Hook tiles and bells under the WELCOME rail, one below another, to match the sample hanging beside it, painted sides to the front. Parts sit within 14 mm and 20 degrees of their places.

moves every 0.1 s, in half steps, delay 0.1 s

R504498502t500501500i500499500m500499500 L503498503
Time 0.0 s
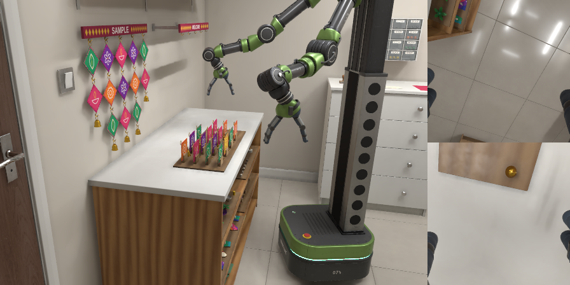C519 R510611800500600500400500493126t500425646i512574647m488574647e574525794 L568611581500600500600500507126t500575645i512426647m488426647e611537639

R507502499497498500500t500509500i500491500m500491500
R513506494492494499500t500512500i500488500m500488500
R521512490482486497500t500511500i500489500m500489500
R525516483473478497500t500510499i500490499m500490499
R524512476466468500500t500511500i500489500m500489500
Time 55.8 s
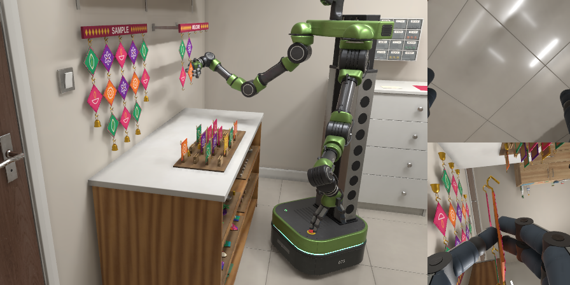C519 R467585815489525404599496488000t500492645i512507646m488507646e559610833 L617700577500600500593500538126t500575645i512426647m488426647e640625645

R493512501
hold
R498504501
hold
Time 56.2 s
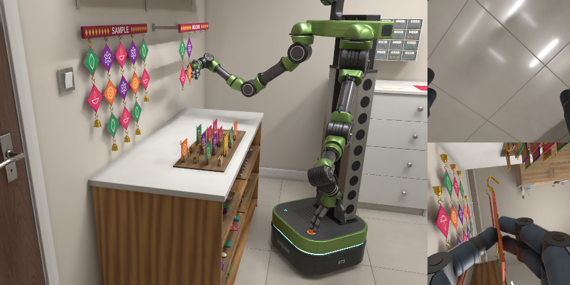C519 R466587816489525404599496488000t500492645i512507646m488507646e559610833 L617700577500600500593500538126t500575645i512426647m488426647e640625645

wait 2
Rt500507497i500493497m500493497
R503500500t500502499i500498499m500498499
Rt500499500i500501500m500501500
R503500503t500498500i500502500m500502500
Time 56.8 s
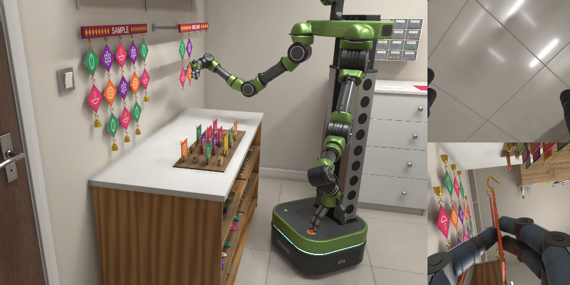C519 R466587816489525404599496488000t500491645i512508646m488508646e559610833 L618700577500600500593500538126t500575645i512426647m488426647e640625645

R505504515t500497500i500503500m500503500
R509510532t500496500i500504500m500504500
R517518557t500488500i500512500m500512500
R529522570t500487500i500513500m500513500
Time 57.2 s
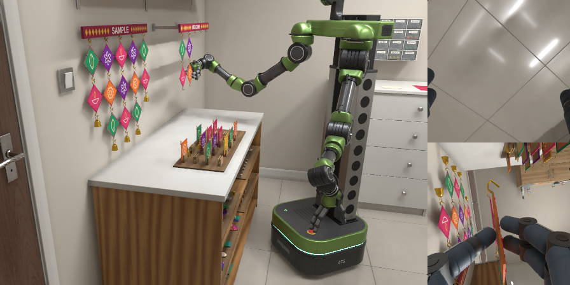C519 R467589820489525404599496488010t500486645i512513646m488513646e560610834 L617700577500600500593500538126t500575645i512426647m488426647e640625645

R560524557
R589522526
R612524485503500500500
R618528453507500499500
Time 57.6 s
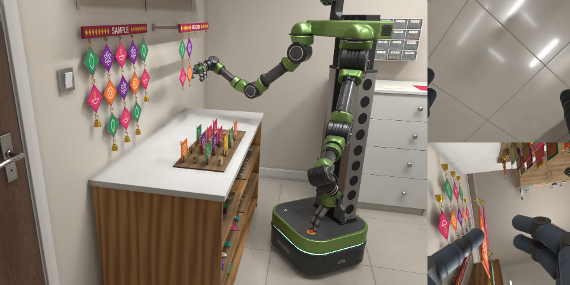C519 R479593826488525404599496487030t500476645i512523646m488523646e568617836 L617699577500600500593500538126t500575645i512426647m488426647e640625645

R608536423513500499500
R588540400517500498500
R558534378519500497500
R532528366519502497500
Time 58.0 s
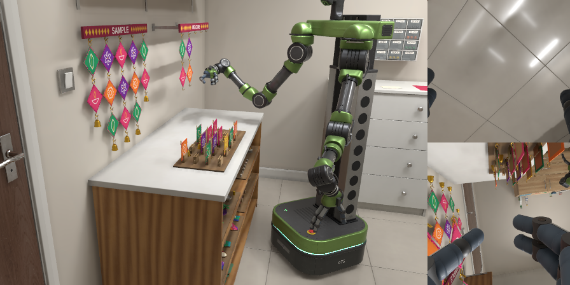C519 R494599811488533407599497486030t500476645i512523646m488523646e579629826 L618700577500600500593500538126t500575645i512426647m488426647e640625645

R514522361519502497500
R507520359517502498500
R506518357517500498500
R505518356517502498500
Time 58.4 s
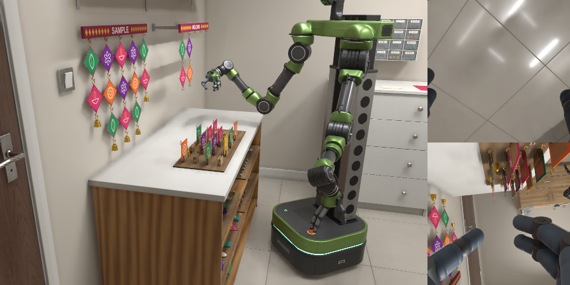C519 R495604788487543411599497484030t500476645i512523646m488523646e582634814 L617700577500600500593500538126t500575645i512426647m488426647e640625645

R503518357517502498500
R503518357519502497500
R504518359519502497500
R503518357517502498500
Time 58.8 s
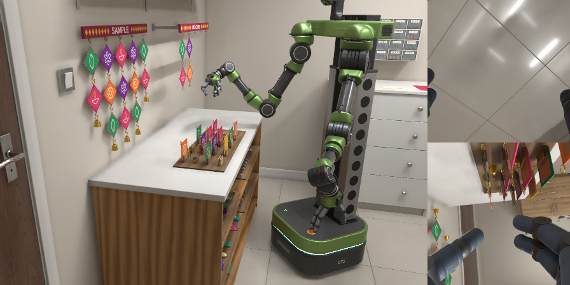C519 R495607764487553416599497483030t500476645i512523646m488523646e583635803 L618700577500600500593500538126t500575645i512426647m488426647e640625645

R504518359517502498500
R504518359517502498500
R504518359517502498500
R503518357517502498500
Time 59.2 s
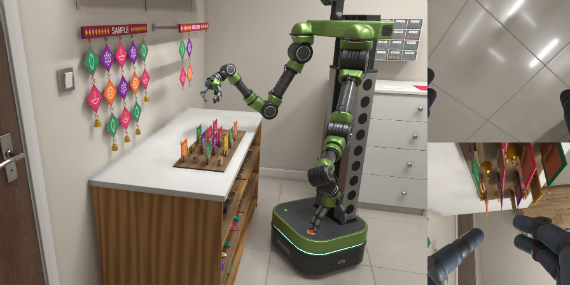C519 R496611740487561422598497482030t500476645i512523646m488523646e582635792 L618700577500600500593500538126t500575645i512426647m488426647e640625645

R503518357517502498500
R503518357517502498500
R504518359519502497500
R504518359519504497500
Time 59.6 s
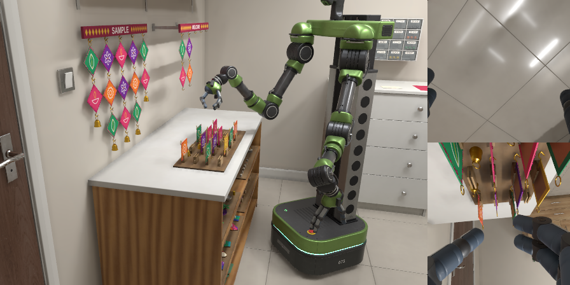C519 R496614716488569429598498481030t500476645i512523646m488523646e580631779 L618700577500600500593500538126t500575645i512426647m488426647e640625645

R504518359517504498500
R504518359517502498500
R504518359517502498500
R502518358517502498500
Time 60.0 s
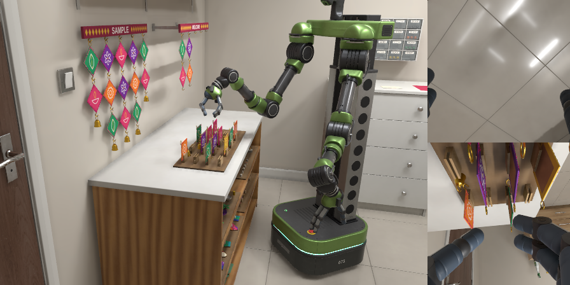C519 R496618692488577437598498479030t500476645i512523646m488523646e577625765 L618700577500600500593500538126t500575645i512426647m488426647e640625645

R502518358517502498500
R504520361517502498500
R505532377517502498500
R504546401517502498500
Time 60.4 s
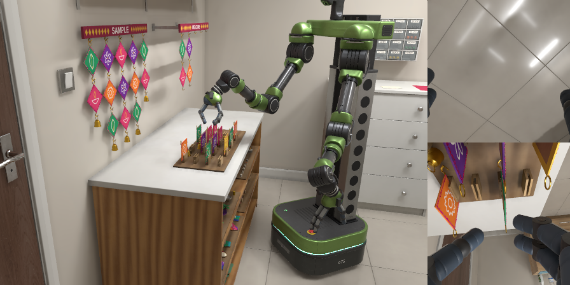C519 R496622668488583445598499478030t500476645i512523646m488523646e575614750 L618700577500600500593500538126t500575645i512426647m488426647e640625645

R503554439513502499500
R501550470510502499500
R501534492
hold
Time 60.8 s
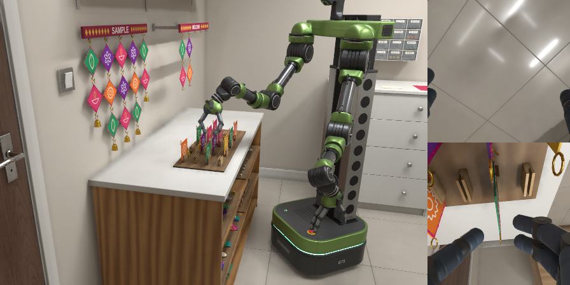C519 R496631660489587451597500477030t500476645i512523646m488523646e575609744 L618700577500600500593500538126t500575645i512426647m488426647e640625646

hold
hold
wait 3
R500496506
hold
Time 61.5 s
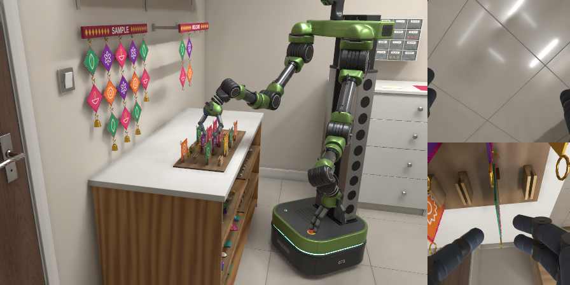C519 R496631660489587452597500477030t500476645i512523646m488523646e575609744 L618700577500600500593500538126t500575645i512426647m488426647e640625645

hold
hold
R503510503t500503500i500497500m500496500
R503522503i500496500
R501538504t500504500m500496500
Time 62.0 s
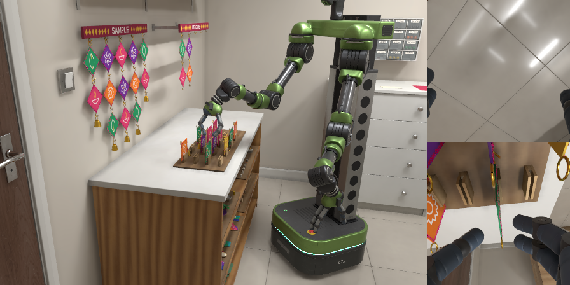C519 R496632660489587452597500477028t500477645i512522646m488522646e575610745 L618700577500600500593500538126t500575645i512426647m488426647e640625645

R501548504t500504500i500496500m500496500
R501558504i500496500m500496500
R501560504t500504500i500496500m500496500
R501552504i500496500m500496500
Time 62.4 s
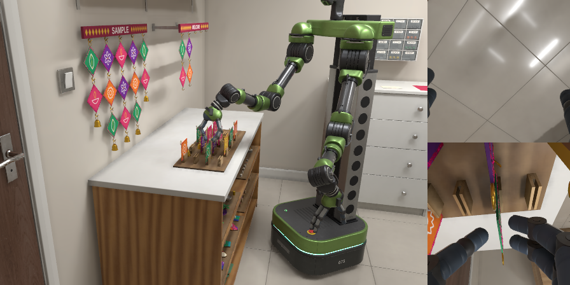C519 R496640661489587452597500477019t500481645i512517646m488517646e576612746 L618700577500600500593500538126t500575645i512426647m488426647e640625645

R501540504t500504500i500496500m500496500
R503524503i500496500m500496500
Rt500504500i500496500m500496500
R501502502i500496500m500496500
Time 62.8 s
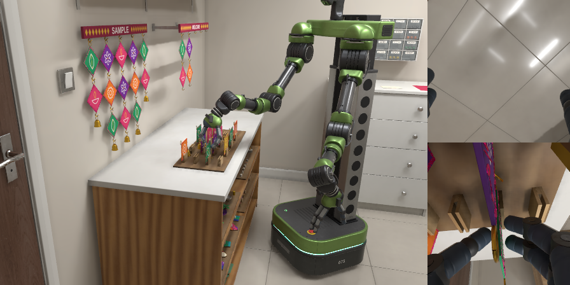C519 R496647661489587452597500477011t500485645i512513646m488513646e577613747 L618700577500600500593500538126t500575645i512426647m488426647e640625645

Rt500504500i500496500m500496500
Ri500496500m500495500
R500494503t500504500i500496500m500495500
R503482503i500496500m500495500
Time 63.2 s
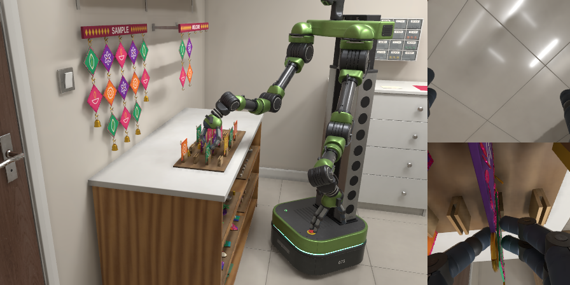C519 R496647661489587452597500477002t500489645i512509646m488508647e577613747 L618700577500600500593500538126t500575645i512426647m488426647e640625645

R503464503t500499500i500499500m500499500
R501436502t500504498i500497498m500497498
R500410503t500509496i500494497m500493497
R500384503t500512494i500492496m500491495
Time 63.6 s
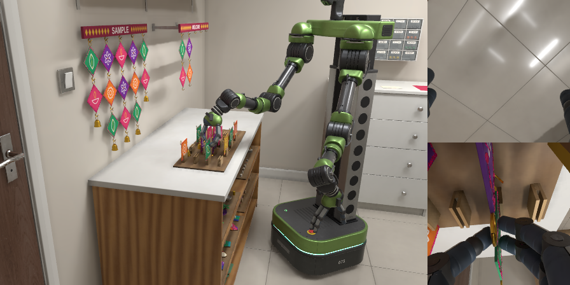C519 R496641661488587451597500477000t500490645i512507646m488506646e576612746 L618700577500600500593500538126t500575645i512426647m488426647e640625645

R501368504t500511495
R499360511i500492497m500491496
R494364527
R484394561493500501500
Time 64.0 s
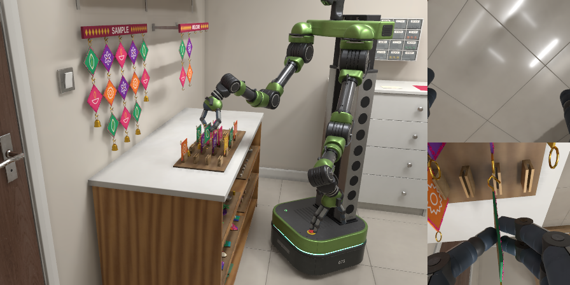C519 R496620661488587451597500477000t500491644i512506646m488506646e572605743 L618700577500600500593500538126t500575645i512426647m488426647e640625645

R473430597489500502500
R466468625484500503500
R462488636483500504500
R462498639483500504500
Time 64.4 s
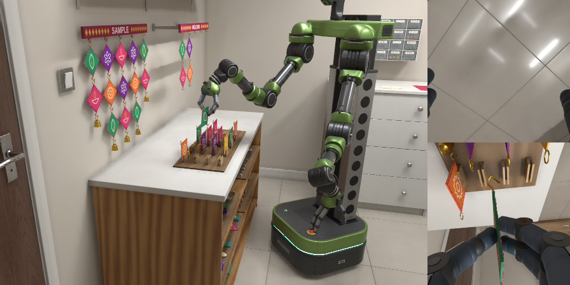C519 R491608676487583446597500477000t500491644i512506646m488506646e569611752 L618700577500600500593500538126t500575645i512426647m488426647e640625646

R462502639483500504500
R462502639484500503500
R463504641484498503500
R464502642483500504500
